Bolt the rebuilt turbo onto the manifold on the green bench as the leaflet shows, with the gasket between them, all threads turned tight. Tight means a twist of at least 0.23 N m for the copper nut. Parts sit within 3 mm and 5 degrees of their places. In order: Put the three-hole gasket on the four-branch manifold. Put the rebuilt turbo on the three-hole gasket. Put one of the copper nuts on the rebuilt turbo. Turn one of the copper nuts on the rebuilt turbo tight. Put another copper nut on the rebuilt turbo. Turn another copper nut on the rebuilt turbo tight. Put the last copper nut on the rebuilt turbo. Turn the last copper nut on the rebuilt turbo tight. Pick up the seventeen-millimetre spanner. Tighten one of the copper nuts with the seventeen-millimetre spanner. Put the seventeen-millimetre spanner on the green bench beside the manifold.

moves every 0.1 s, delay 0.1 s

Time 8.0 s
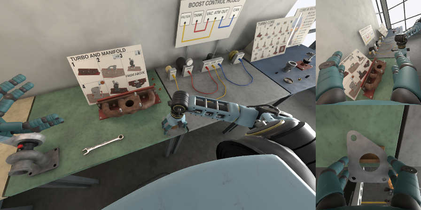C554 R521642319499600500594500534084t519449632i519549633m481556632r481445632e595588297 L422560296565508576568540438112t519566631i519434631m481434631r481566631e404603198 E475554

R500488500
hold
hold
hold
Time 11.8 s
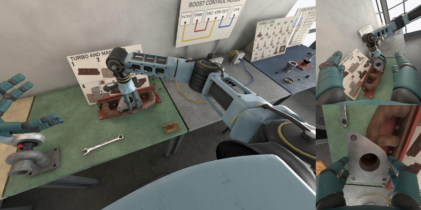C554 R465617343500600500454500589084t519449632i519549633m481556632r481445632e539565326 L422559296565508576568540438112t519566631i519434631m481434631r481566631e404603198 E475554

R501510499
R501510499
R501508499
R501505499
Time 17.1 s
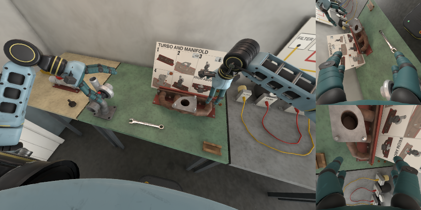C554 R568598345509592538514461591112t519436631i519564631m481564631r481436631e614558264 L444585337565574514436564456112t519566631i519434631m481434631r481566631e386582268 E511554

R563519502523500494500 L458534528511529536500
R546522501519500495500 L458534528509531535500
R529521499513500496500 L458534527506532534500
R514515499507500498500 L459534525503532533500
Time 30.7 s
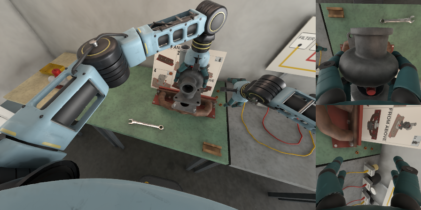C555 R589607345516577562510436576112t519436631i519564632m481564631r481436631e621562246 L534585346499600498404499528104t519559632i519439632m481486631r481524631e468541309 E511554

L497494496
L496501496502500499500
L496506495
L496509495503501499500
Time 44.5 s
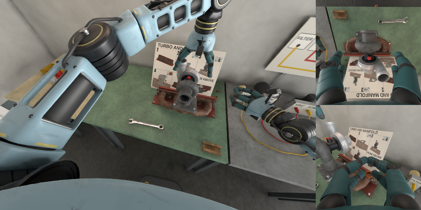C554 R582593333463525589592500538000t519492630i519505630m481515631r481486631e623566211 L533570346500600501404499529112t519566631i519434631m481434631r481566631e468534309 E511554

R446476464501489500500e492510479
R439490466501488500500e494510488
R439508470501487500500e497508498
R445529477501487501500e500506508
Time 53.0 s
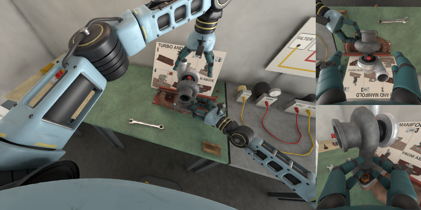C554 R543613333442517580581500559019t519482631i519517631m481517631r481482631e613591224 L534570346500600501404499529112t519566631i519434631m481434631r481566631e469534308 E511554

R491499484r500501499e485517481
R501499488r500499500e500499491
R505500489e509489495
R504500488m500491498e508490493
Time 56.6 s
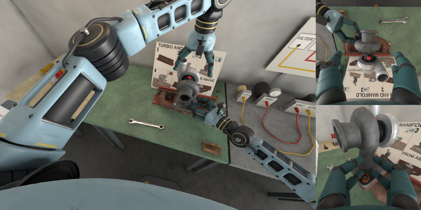C554 R543613333442517580581500559019t519482631i519517631m481517631r481483631e612592223 L534570346500600501404499529112t519566631i519434631m481434631r481566631e469534308 E511554

R492499484r500501499e485516481
R501499488r500499500
R505500489
R504500488m500492498
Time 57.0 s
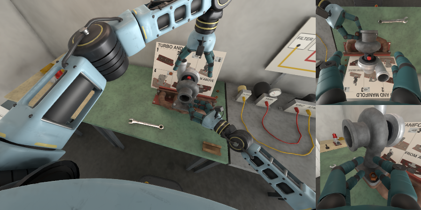C554 R542613329442517580581500558019t519482631i519517631m481524633r481483631e610595218 L534570346500600501404499529112t519566631i519434631m481434631r481566631e469534308 E511554

R499500486m500490497
R499499486m500488497
R503499487m500486496
R507498492m500484496
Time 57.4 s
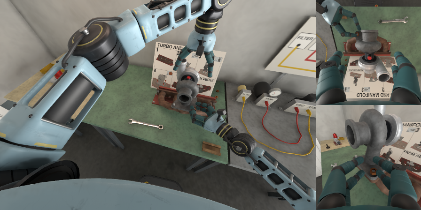C554 R543613326443517580581500558019t519482631i519517631m481524632r481483631e611592215 L533570346500600501404499529112t519566631i519434631m481434631r481566631e468534309 E511554

R511497498m500484496
R512497503
R510498504m500501500
Rm500506502
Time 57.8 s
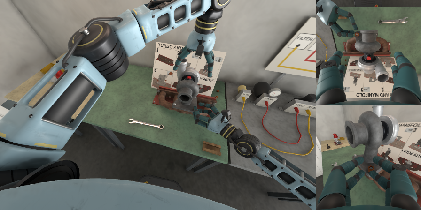C554 R547613326442517580581500559019t519482631i519517631m481510629r481483631e618583220 L534570346500600501404499529112t519566631i519434631m481434631r481566631e469534309 E511554

Rm500507502
R499499498
Rm500503501
hold
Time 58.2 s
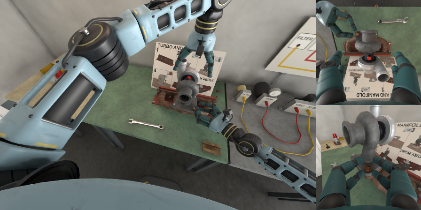C554 R548613326442517580581500559019t519482631i519517631m481516631r481483631e619581221 L533570346500600501404499529112t519566631i519434631m481434631r481566631e469534309 E511554

hold
R503500506
R507501511
R501500512
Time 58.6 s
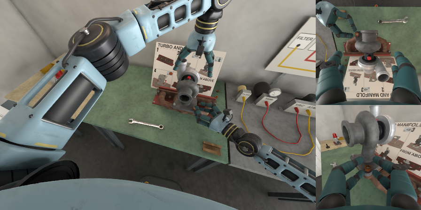C554 R549613328442517580581500559019t519482631i519517631m481517631r481483631e620579223 L533570346500600501404499529112t519566631i519434631m481434631r481566631e469534309 E511554

R491500509
R484499508
R484499510
R491499514
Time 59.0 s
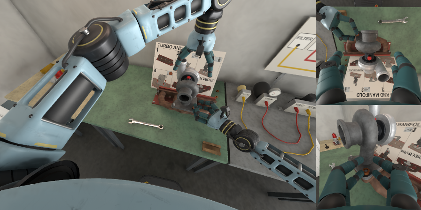C554 R546613331442517580581500559019t519482631i519517631m481517631r481481631e616586224 L533570346500600501404499529112t519566631i519434631m481434631r481566631e468534309 E511554

R494499514r500503500
R488499501e482524493
R481499487e472534478
R486500482e478525477
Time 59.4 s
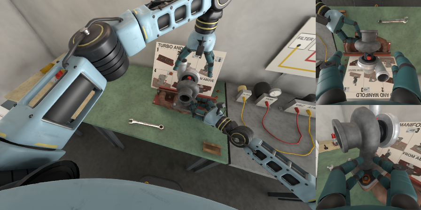C554 R542613332442517579581500559019t519482631i519517631m481517631r481483631e611593222 L534570346500600501404499529112t519566631i519434631m481434631r481566631e469534308 E511554

R497499487e493507487
R503500490m500496499r500499500
R505500489m500492498
R502500487m500491497
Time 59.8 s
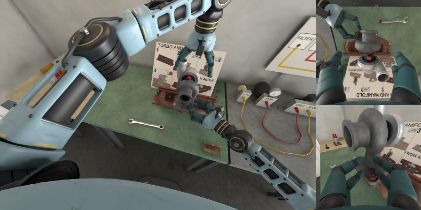C554 R542613329442517580581500558019t519482631i519517631m481524633r481483631e610594218 L534570346500600501404499529112t519566631i519434631m481434631r481566631e469534308 E511554

R498499486m500489497
R501499486m500487496
R506499490m500485495
R514499501m500483495
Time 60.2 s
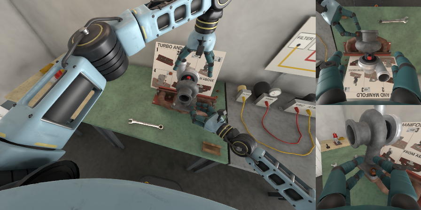C554 R544613325442517580581500558019t519482631i519517631m481521632r481482631e612591216 L533570346500600501404499529112t519566631i519434631m481434631r481566631e468534309 E511554

R521499513m500487496
R515500516m500494498
R503500513m500504502
R489499509m500507503
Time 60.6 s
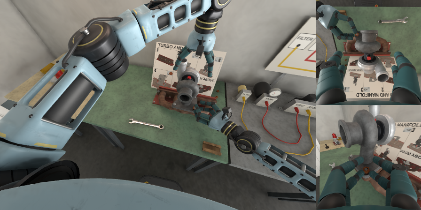C554 R548613329442517580581500559019t519482631i519517631m481510629r481481631e619580224 L533570346500600501404499529112t519566631i519434631m481434631r481566631e469534308 E511554

R485498509r500502499
R490498513m500504501r500503499
R494499513r500504499
R488499502e481524493
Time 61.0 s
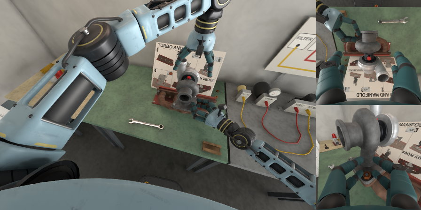C554 R545613333442517580581500559019t519482631i519517631m481517631r481481631e615589225 L533570346500600501404500529112t519566631i519434631m481434631r481566631e469534309 E511554

R481500488r500504499e471534478
R486500483r500502500e478525477
R497499486r500500501e493507486
R504499490
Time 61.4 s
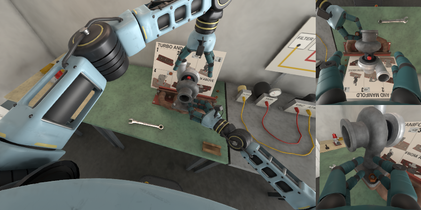C554 R541613330442517580581500559019t519482631i519517631m481523632r481484631e608596219 L534570346500600501404499529112t519566631i519434631m481434631r481566631e469534309 E511554

R505500489m500493498r500499500
R502500487m500491498
R498499486m500490497
R501499486m500488497
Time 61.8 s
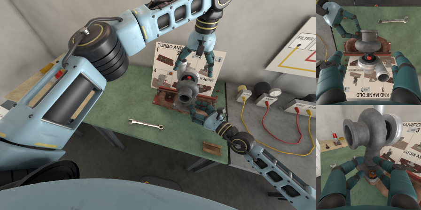C554 R543613327442517580581500558019t519482631i519517631m481526633r481483631e610593216 L533570346500600501404499529112t519566631i519434631m481434631r481566631e468534308 E511554

R506499489m500485496
R514499501m500483495
R521499513m500486496
R515500517
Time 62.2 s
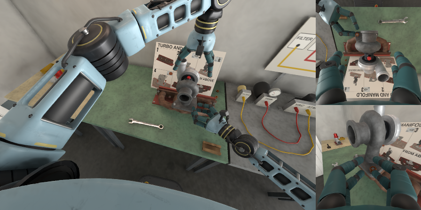C554 R546613327442517580581500559019t519482631i519517631m481511629r481483631e618584221 L533570346500600502404499529112t519566631i519434631m481434631r481566631e469534309 E511554

R503500513m500503501
R489499508m500507502
R486498509m500508502
R490499513r500503500
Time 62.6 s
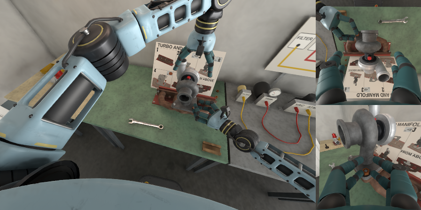C554 R546613331442517580581500559019t519482631i519517631m481515630r481481631e616586224 L533570346500600501404499529112t519566631i519434631m481434631r481566631e468534309 E511554

R494499514e490515507
R487499502m500501501r500504500e480526492
R481499488r500504499e471534478
R486500483r500502499e477525477
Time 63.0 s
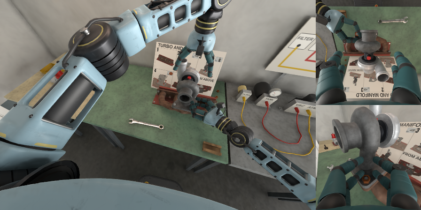C554 R542613332442517579581500559019t519482631i519517631m481517631r481483631e611594221 L534570346500600501404499529112t519566631i519434631m481434631r481566631e469534308 E511554

R497500486r500499500e493507486
R504499490r500499500
R506500489m500493498
R502500487m500491497
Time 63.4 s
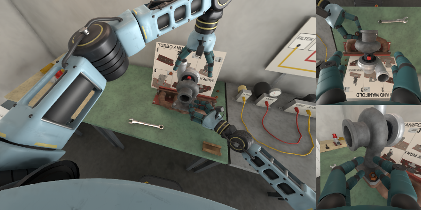C554 R543613329442517580581500559019t519482631i519517631m481524633r481483631e610594218 L534570346500600501404499529112t519566631i519434631m481434631r481566631e469534308 E511554

R498499486m500490496
R501499486m500487496
R506499490m500485495
R514499501m500483495
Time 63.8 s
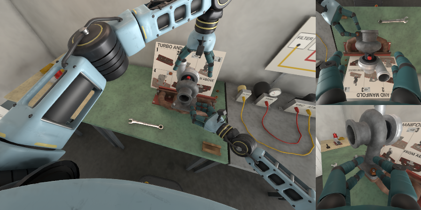C554 R544613325442517580581500558019t519482631i519517631m481521631r481483631e612591215 L533570346500600501404499529112t519566631i519434631m481434631r481566631e468534309 E511554

R521499513m500487496
R515500516m500493498
R503500513m500503502
R488499509m500507503
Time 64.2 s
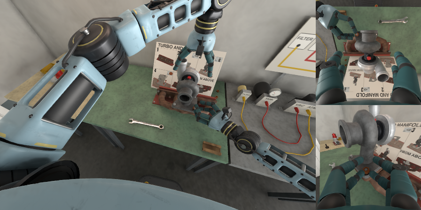C554 R548613329442517580581500559019t519482631i519517631m481510628r481482631e619580224 L533570346500600501404499529112t519566631i519434631m481434631r481566631e469534308 E511554

R485498510m500507503e475540494
R491499513e479532498
R497500514e488517504
R491500502r500503500e489514499
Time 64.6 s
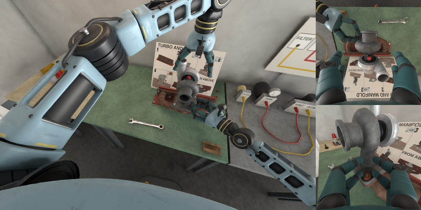C554 R545613333442517580581500559019t519482631i519517631m481516631r481481631e614591224 L533570346500600501404500529112t519566631i519434631m481434631r481566631e469534309 E511554

R482499488m500501500r500504500
R483499483
R493498486r500501500
R501499490r500499500
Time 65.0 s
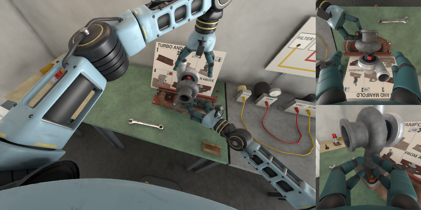C554 R541613330442517580581500559019t519482631i519517631m481523633r481484631e608596219 L533570346500600501404499529112t519566631i519434631m481434631r481566631e468534309 E511554

R505500490m500493498
R503500488m500492498
R499500486m500490497
R500499486m500488496
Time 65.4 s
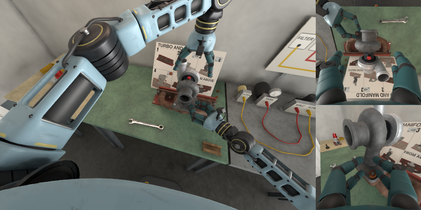C554 R543613327442517580581500558019t519482631i519517631m481526633r481483631e611593217 L534570346500600501404499529112t519566631i519434631m481434631r481566631e468534308 E511554

R505499487m500485496
R509498492m500483495
R512497499m500485496
R511498503m500495499
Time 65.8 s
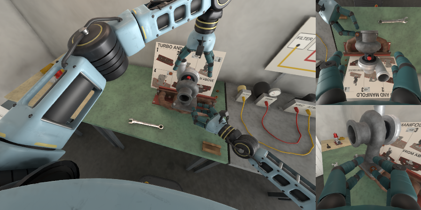C554 R545613325442517580581500559019t519482631i519517631m481512629r481483631e616587218 L533570346500600501404499529112t519566631i519434631m481434631r481566631e469534309 E511554

R508499503m500504502
R504499501m500507502
hold
hold
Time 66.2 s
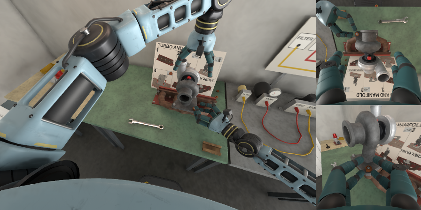C554 R548613326442517580581500559019t519482631i519517631m481516630r481483631e618582220 L533570346500600501404499529112t519566631i519434631m481434631r481566631e468534309 E511554

hold
R503500506
R507501511
R502501512
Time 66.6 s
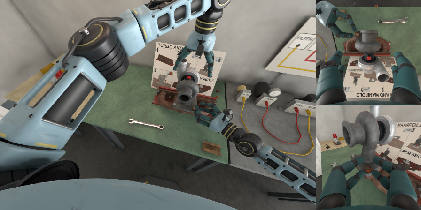C554 R549613328442517580581500559019t519482631i519517631m481517631r481483631e620580223 L534570346500600501404499529112t519566631i519434631m481434631r481566631e469534309 E511554

R492500509
R484500507
R484499510
R489499515
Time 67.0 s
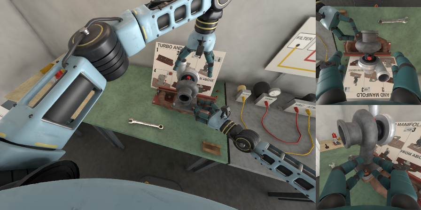C554 R546613331442517580581500559019t519482631i519517631m481517631r481481631e616585224 L533570346500600502404499529112t519566631i519434631m481434631r481566631e468534309 E511554

R493500515
R487500502r500503499
R481499487r500504499e473533478
R486499482r500502499e479524477
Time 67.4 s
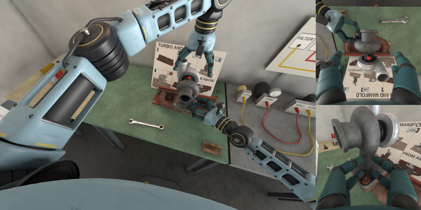C554 R542613332442517579581500559019t519482631i519517631m481517631r481483631e611593222 L534570346500600501404499529112t519566631i519434631m481434631r481566631e469534308 E511554

R497498486e494506487
R504499490e506492494
R506500489m500492498r500499500
R502500487m500490498
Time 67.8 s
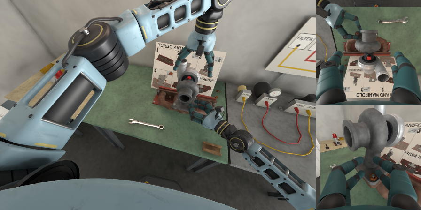C554 R543613329442517580581500558019t519482631i519517631m481524633r481483631e611593218 L534570346500600501404499529112t519566631i519434631m481434631r481566631e469534308 E511554

R498500486m500489497
R501500487m500487497
R506500490m500485496
R514499501m500483495
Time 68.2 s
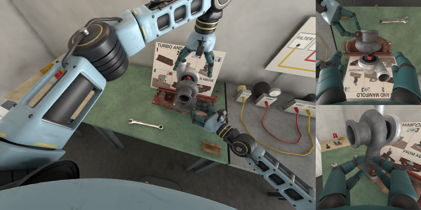C554 R544613325442517580581500558019t519482631i519517631m481521632r481483631e612591216 L533570346500600501404499529112t519566631i519434631m481434631r481566631e468534309 E511554

R520499513m500487496
R514500516m500495498
R502500513m500504501
R490499508m500507502
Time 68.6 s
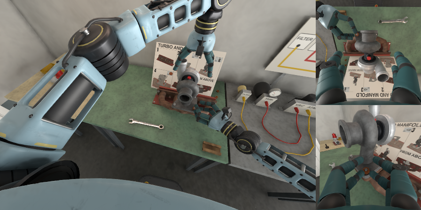C554 R548613329442517580581500559019t519482631i519517631m481511629r481481631e619581224 L533570346500600501404499529112t519566631i519434631m481434631r481566631e469534308 E511554

R486498509m500507502
R490499513r500502500
R494500514m500502501r500503500
R487500502r500504500e482525494
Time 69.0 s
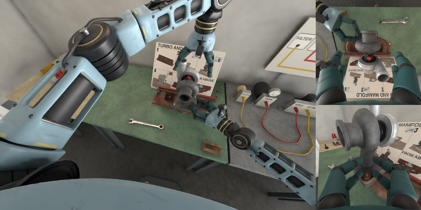C554 R545613333442517580581500559019t519482631i519517631m481517631r481481631e615588225 L533570346500600501404500529112t519566631i519434631m481434631r481566631e469534309 E511554

R481499488r500504500e472534478
R486499482r500502500e478526476
R497499486r500499500e493507486
R504500490r500499500
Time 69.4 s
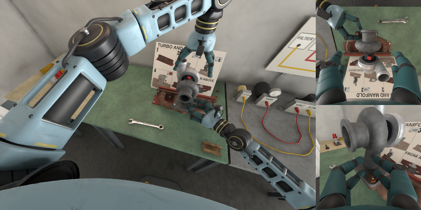C554 R541613330442517580581500559019t519482631i519517631m481523633r481484631e609596219 L534570346500600501404499529112t519566631i519434631m481434631r481566631e469534309 E511554

R505500489m500493498
R502501487m500491498
R499500486m500490497
R501500486m500488496
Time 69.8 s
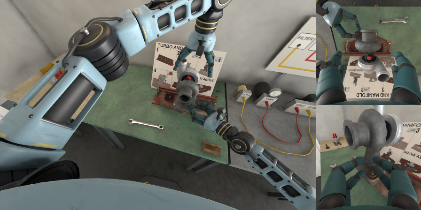C554 R543613327442517580581500558019t519482631i519517631m481526633r481483631e610593216 L533570346500600501404499529112t519566631i519434631m481434631r481566631e468534308 E511554

R506499488m500485496
R509498494m500483495
R512498501m500486496
R511498504m500499500
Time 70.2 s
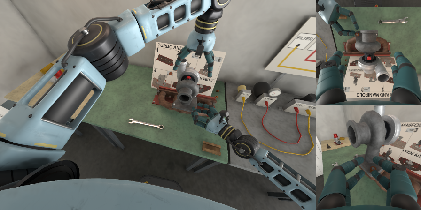C554 R546613325442517580581500559019t519482631i519517631m481511629r481483631e616586218 L533570346500600501404500529112t519566631i519434631m481434631r481566631e469534309 E511554

Rm500505502
Rm500507502
hold
hold
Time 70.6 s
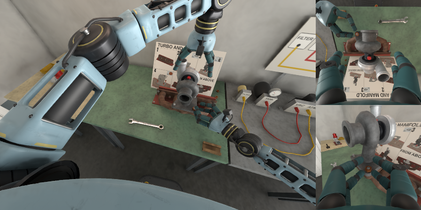C554 R548613326442517580581500559019t519482631i519517631m481516630r481483631e619581220 L533570346500600501404499529112t519566631i519434631m481434631r481566631e468534309 E511554

R498499499
hold
hold
R500497498
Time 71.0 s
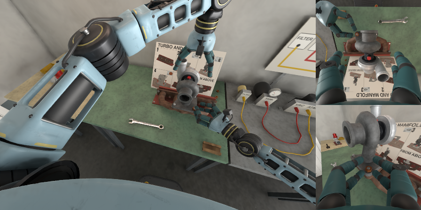C554 R548613326442517580581500559019t519482631i519517631m481517631r481483631e619581220 L533570346500600501404499529112t519566631i519434631m481434631r481566631e469534309 E511554

R501494495
R503489491
R505484488
R506481485
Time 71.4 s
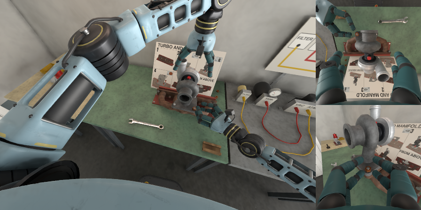C554 R549610324442517580581500559019t519482631i519517631m481517631r481483631e620578218 L533570346500600501404499529112t519566631i519434631m481434631r481566631e469534309 E511554

R507480485
R505483487
R503488491
R500492495
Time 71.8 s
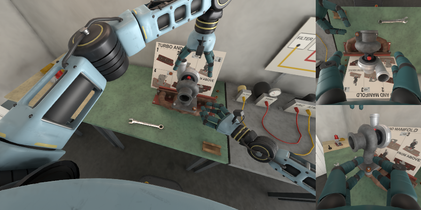C554 R552605320442517580581500559019t519482631i519517631m481517631r481483631e623570216 L533570346500600501404499529112t519566631i519434631m481434631r481566631e469534309 E511554

hold
R498498498
hold
hold
hold
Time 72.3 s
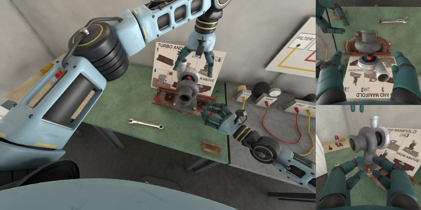C554 R552604320442517580581500559019t519482631i519517631m481517631r481483631e624568216 L533570346500600501404499529112t519566631i519434631m481434631r481566631e469534309 E511554

B500498498
B501493493
B502485486
B503476478
B504468470
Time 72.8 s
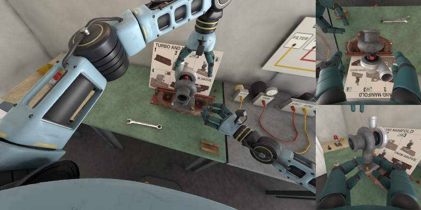C554 R553604320442518580581500559019t519482631i519517631m481517631r481483631e627568214 L534570346500600501404500529112t519566631i519434631m481434631r481566631e473534309 E511554

R503500498 B505461463
B506455457
B506450452
B506446448
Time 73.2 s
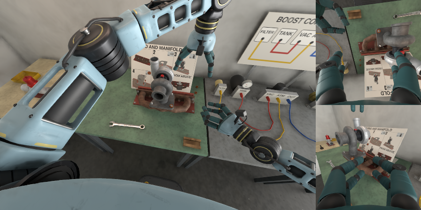C554 R552604320442517580581500559019t519482631i519517631m481517631r481483631e627568213 L534570346500600501404500529112t519566631i519434631m481434631r481566631e474534309 E511554

B506442445
B506440443
B506439442
B506439442
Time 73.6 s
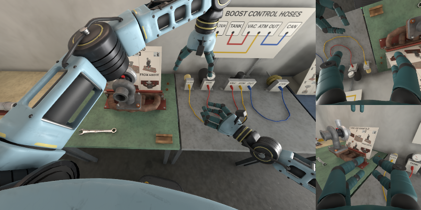C554 R552604319442517580581500559019t519482631i519517631m481517631r481483631e627568213 L534570346500600501404499529112t519566631i519434631m481434631r481566631e474534309 E511554

B506440443
B506443446
B506447450
B506452454
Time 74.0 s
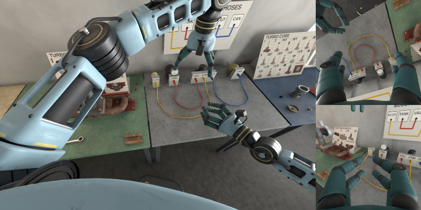C554 R552604319442517580581500559019t519482631i519517631m481517631r481483631e625568213 L533570346500600501404499529112t519566631i519434631m481434631r481566631e472534309 E511554

B505458459
B504465466
B504472473
B503480481
